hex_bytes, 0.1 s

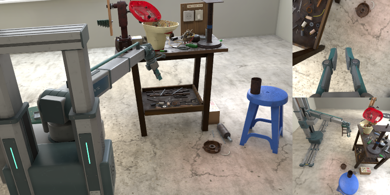R 39 766 1907, 33 93 16, 44 0 -90, 19. Base. Camera 1340, -3 43 90, 100 6 0

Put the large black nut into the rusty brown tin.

800800800800800800CD37F39A4805
